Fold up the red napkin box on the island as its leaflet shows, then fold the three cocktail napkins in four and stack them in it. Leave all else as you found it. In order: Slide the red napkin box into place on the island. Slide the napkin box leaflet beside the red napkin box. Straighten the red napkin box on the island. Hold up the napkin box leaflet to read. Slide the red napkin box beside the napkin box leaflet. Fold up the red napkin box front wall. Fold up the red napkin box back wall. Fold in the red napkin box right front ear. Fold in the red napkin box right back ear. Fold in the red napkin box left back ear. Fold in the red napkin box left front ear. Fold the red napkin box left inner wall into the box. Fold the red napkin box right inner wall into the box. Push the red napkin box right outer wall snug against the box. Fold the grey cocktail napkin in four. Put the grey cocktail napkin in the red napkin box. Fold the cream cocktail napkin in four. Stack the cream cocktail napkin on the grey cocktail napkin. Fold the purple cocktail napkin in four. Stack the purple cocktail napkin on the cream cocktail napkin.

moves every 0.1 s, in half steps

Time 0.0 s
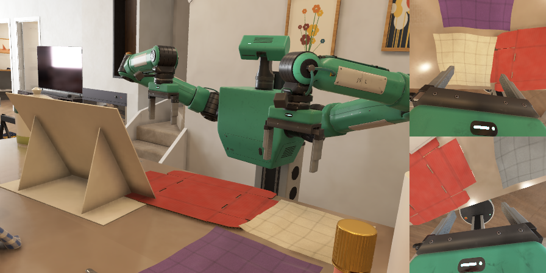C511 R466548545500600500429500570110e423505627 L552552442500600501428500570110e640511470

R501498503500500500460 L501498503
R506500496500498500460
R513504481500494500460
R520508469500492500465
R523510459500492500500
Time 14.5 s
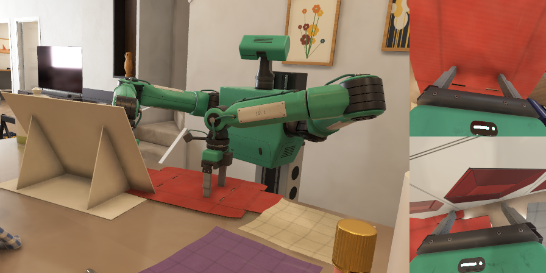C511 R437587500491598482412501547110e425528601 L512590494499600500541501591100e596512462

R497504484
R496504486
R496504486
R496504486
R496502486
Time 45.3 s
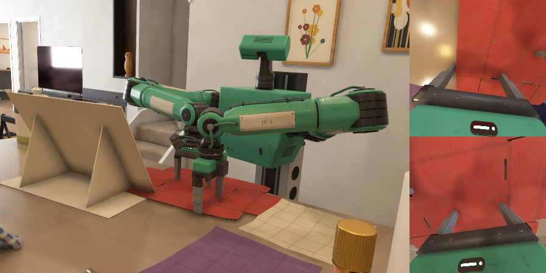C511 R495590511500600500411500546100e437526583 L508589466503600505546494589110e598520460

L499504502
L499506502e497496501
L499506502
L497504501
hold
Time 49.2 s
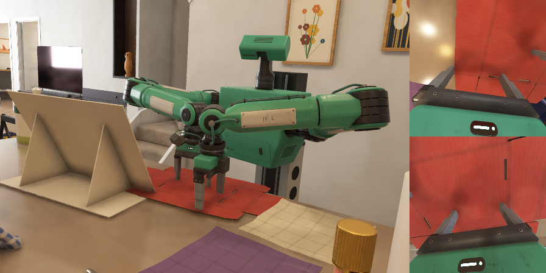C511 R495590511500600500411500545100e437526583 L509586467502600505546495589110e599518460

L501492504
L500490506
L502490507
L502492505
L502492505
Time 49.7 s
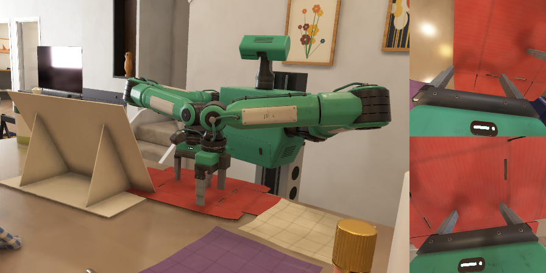C511 R495590511500600500411500545100e437526583 L509584469502600505546495589110e600517460

L502492507
L502492507
L501494504
hold
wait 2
L497502497
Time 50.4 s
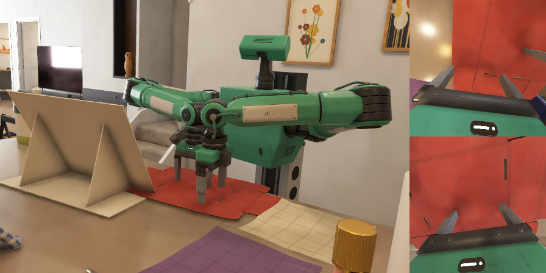C511 R495590511500600500411500545100e437526583 L509583470502600505546495589110e600517461

L496504492
L493506489
L493510489
L493514491
L494516494
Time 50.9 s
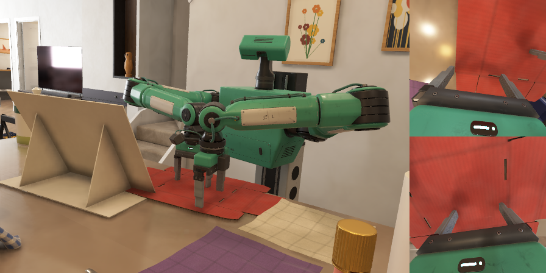C511 R495590511500600500411500545100e437526583 L508585467502600505546494589110e599518460

L497518497
L498518499
L498514499
L499512502
hold
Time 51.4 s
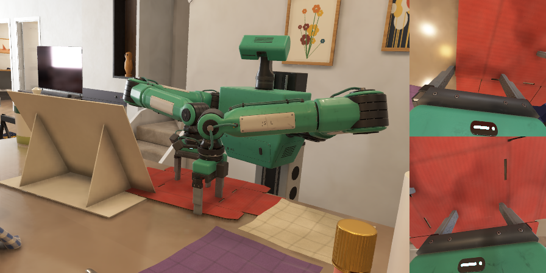C511 R495590511500600500411500545100e437526583 L508590466502600505546494589110e598520460

L499502502
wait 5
L498500499
hold
hold
hold
L499500502
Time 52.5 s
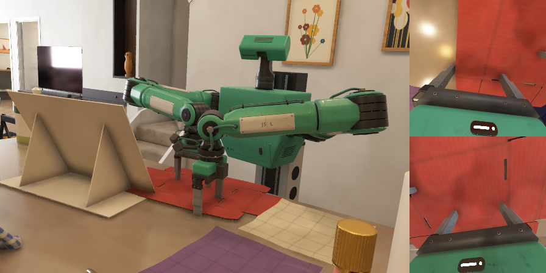C511 R495590511500600500411500545100e437526583 L508590466502600505546495589110e598520460

L501500504
L502500507
hold
L501500504
L502500505
hold
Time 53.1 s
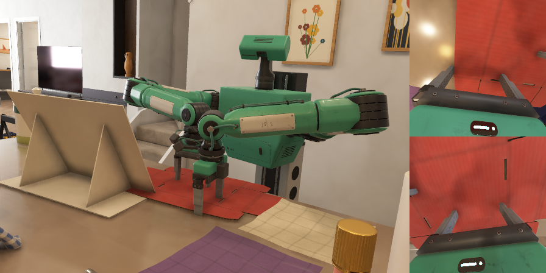C511 R495590511500600500411500545100e437526583 L508590467502600505546495589110e598520460

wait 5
L501498504
hold
hold
hold
L501498504
hold
hold
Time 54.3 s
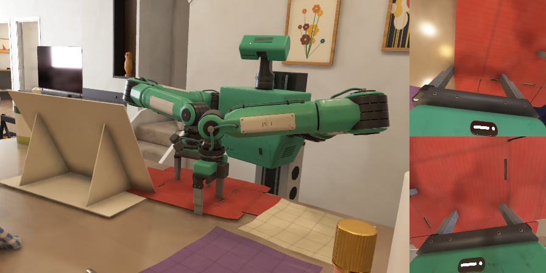C511 R495590511500600500411500545100e437526583 L508590467502600505546495589110e599520460

hold
hold
L502496505
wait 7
R499528504
R499532504
R499538504
R499540504
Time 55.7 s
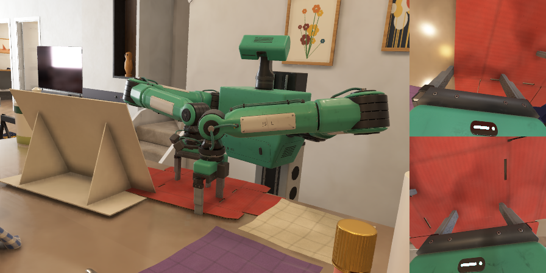C511 R495590511500600500411500545100e437526583 L508590467502600505546495589110e599520460

R499542504
hold
hold
hold
hold
hold
L500498506
L502498507
hold
L503498510
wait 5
L503496510
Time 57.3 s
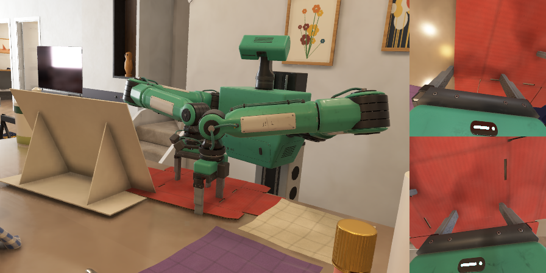C511 R495590511500600500411500545100e437526583 L508590467502600504545496589110e599520460

hold
L501494509
hold
L501494509503502499500
hold
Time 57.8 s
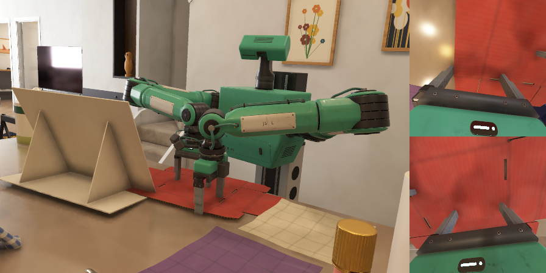C511 R495590511500600500411500545100e437526583 L508589467502600505546495589110e599520460

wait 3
L501496509
L501494509
hold
L501494509
hold
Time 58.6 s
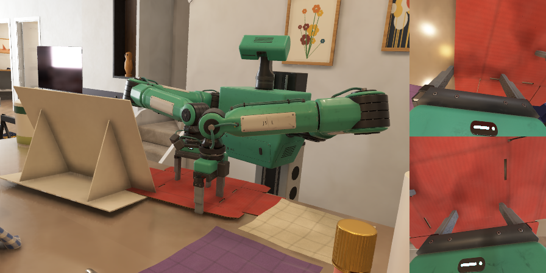C511 R495590511500600500411500545100e437526583 L508589467502600505546495589110e599520460

hold
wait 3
L501494509
hold
L501494509
L501494509
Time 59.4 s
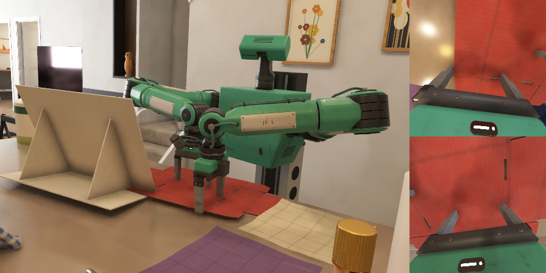C511 R495590511500600500411500545100e437526583 L509589467502600505546495589110e599520460

hold
hold
hold
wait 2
L501494509
hold
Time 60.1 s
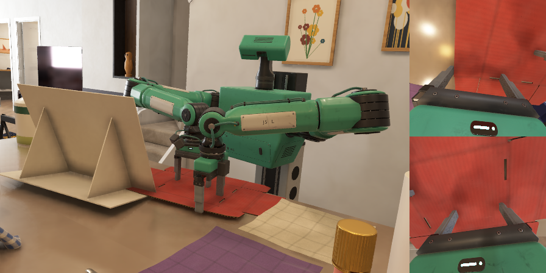C511 R495590511500600500411500545100e437526583 L509588467502600505546495589110e599520460

L501494509
L501494509
hold
hold
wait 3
L501498509
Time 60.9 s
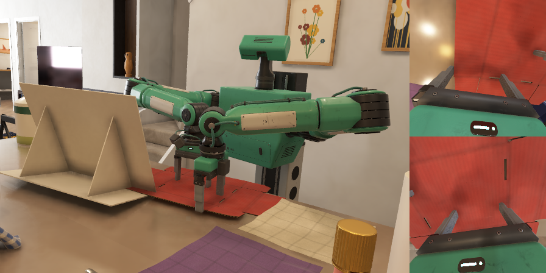C511 R495590511500600500411500545100e437526583 L509588467502600505546495589110e599520460

L501500509e493494502
L499502508
L500502506
L500502506
L500502506
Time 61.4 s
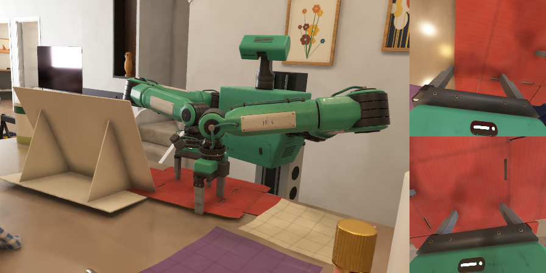C511 R495590511500600500411500545100e437526583 L509589467502600505546495589110e599519460

L500502506
hold
L499500504
L496498501
L494498498
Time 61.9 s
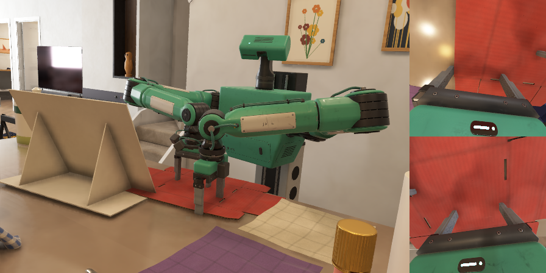C511 R495590511500600499411500545100e437526583 L508590467502600505546494589110e598520460

L493498495
hold
hold
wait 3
L499500497
hold
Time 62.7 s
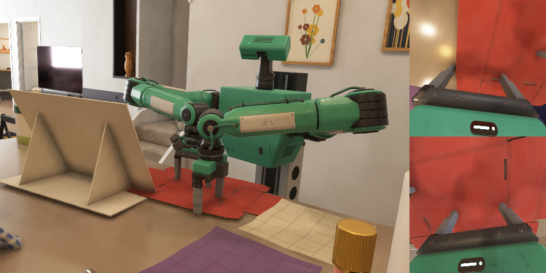C511 R495590511500600499411500545100e437526583 L508589466502600505546494589110e598520460

hold
hold
R493524502494504500500
R484506503487504502510
R468488506482504502500
R456472510478504501500
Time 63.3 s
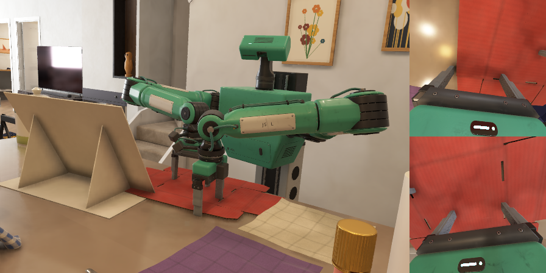C511 R492589511498600493411502546110e434525586 L508590465502600506546494589110e598520460

R448460515478502501500
R443460518480502501500
R436466518482502502500 L501500503
R428468517482502502500
R419472518482502502500
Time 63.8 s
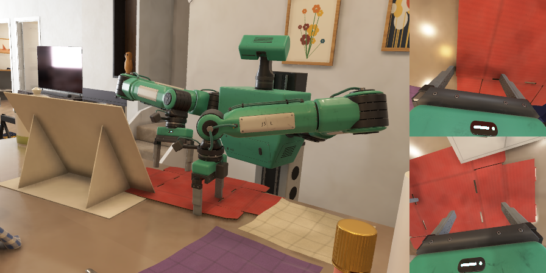C511 R476579515496597475412509547110e424523604 L508590466502600505546494589110e598520460

R417474519482502502500 L499498504
R412474520482502504500 L496490505501500504500
R410474519482502504500e476506579 L491484507503500510500
R409474518482502504500 L485482512504498514500
R407476518482502502500 L479484518505498515500
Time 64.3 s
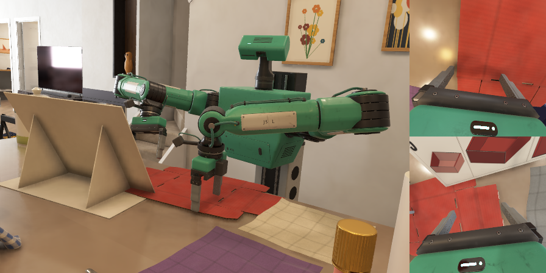C511 R453573519494591459413515546110e417524626 L505587467496600507546495589110e600520460

R403478516482502502500 L475486523505500515500
R404478514482502502500 L472488524504500512500
R405478511482502504500 L470490525504500512500e487502500
R405478511482504504500 L467492527504500514500e485498501
R406482509482504502500 L467492528504500514500
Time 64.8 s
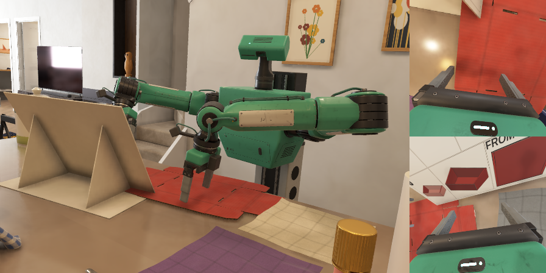C511 R427567522491583445413520545110e414529643 L497584473484598511546498589110e599520460

R406482507482502502500 L467494528506498513500
R410482502482502504500 L467496528506498513500
R413484499482502504500e500512519 L467498528504500514500
R415484495482502504500 L467498528504500514500
R420484493482502504500 L468500529505500515500
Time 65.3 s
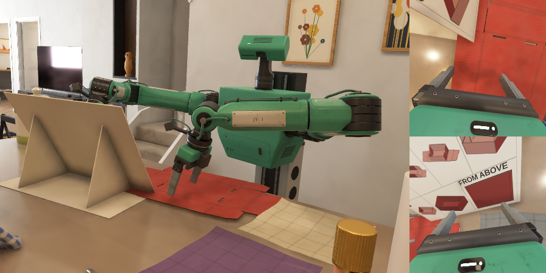C511 R402562522488572432413526542110e414534651 L488583480472595515546500589110e595522460

R426488488482502502500 L470502525505500515500
R431492484487502502500 L470504523504500514500e485510499
R438494478491502501500 L474506520503500510500e483506500
R447500475 L479508518504500508500e483508500
R459502471 L482510515
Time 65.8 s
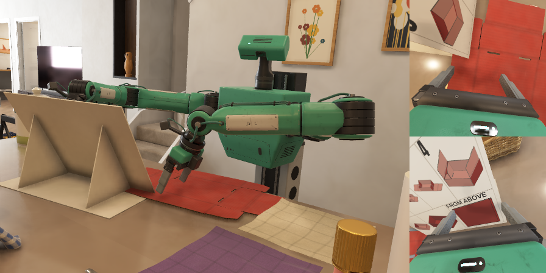C511 R384561516487565425413529541110e413537647 L480585486463591518546501589110e591524459

R473504469 L488510510
R488502481 L494506506
R498500495
hold
hold
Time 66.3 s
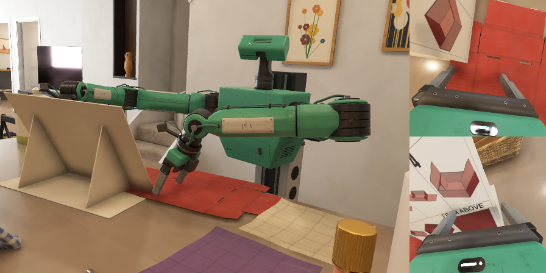C511 R380562512487565425414529541110e413538642 L478587487462591518545501589110e589525460

hold
hold
R503498499 L504498501
R504498499 L506496502
hold
hold
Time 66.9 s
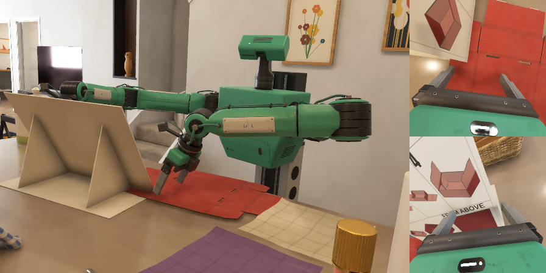C511 R380562512486565425414529541110e413538642 L478586487462591518545501589110e590525459

hold
R502498501 L502502501
L499504502
L499508504
L497508503
L499508502
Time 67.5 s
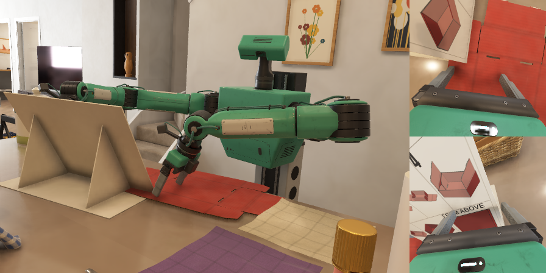C511 R380562512486565425414529541110e413538642 L477588488462591518545501589110e589526459

L500506500
L502504501
L502506501
L502508501
L502510501
L502512501
L502514501
L502518501
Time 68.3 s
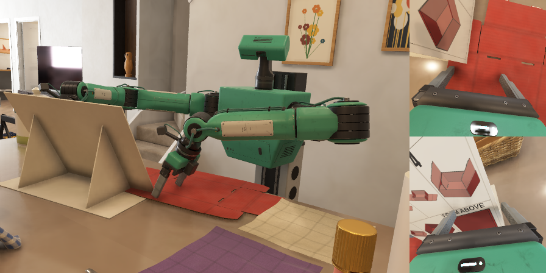C511 R380562512486565425414529541110e413538642 L477589488462591519545501589110e589527459

L502520501
L502522501
L502524501
L502528501
L502530501
L502532501
L502536501
L502538501
L502540501
L502544501
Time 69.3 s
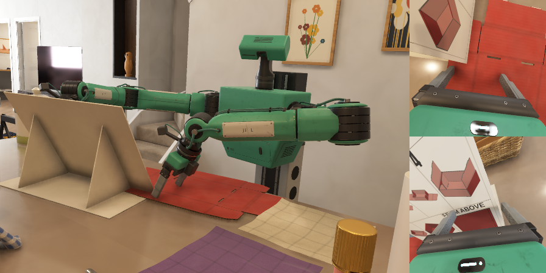C511 R380562512486565425413529541110e413538641 L477589488461590519545501589110e589528459

L501500498500500500500
L500502500499500497500
hold
L504502506498500499500
hold
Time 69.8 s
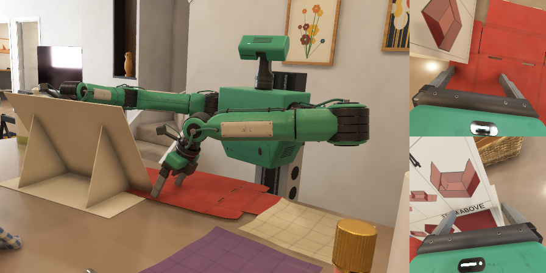C511 R380562512486565425414529541110e413538642 L477589487462590519545501589110e589528459

hold
L503506503498500499500
L503510503
L503512503
R502500501 L503516503
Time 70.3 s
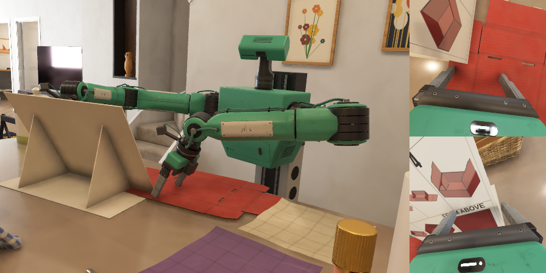C511 R380562512486565425414529541110e413538642 L477589488462590518545501589109e589528459

L503518503
L504522501
L504524501
L504528501
L503532503
L503534503
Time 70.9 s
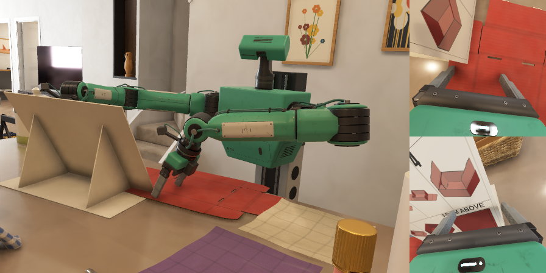C511 R380562512486565425413529541110e413538642 L477589488461590519545501589109e589528459

L504538501
L504540501
hold
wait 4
R501500498
R499502496
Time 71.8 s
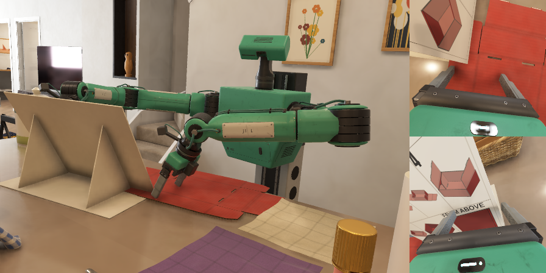C511 R380562512486565425414529541110e413538641 L477589488461590519545501589109e589529459

R498502493
R498502493
R498504493
R498504493
R500502494
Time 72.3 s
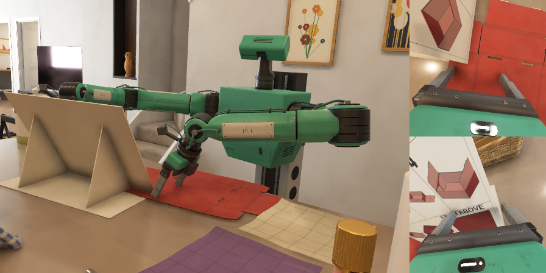C511 R379563511486565425414529541110e413539640 L477589488461590519545501589109e589529459

R504500495
R506500496
R506500496
R506500496
R506500496
